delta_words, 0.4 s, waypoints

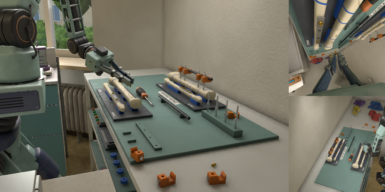R -62 225 940, 75 41 -52, 62 -16 76, 8. Base. Camera 357, 0 29 96, 100 0 0

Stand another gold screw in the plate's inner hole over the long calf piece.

R left 66 down 23 away 47 tipnear 14 ccw 2 tipright 4 close 2 B500500500
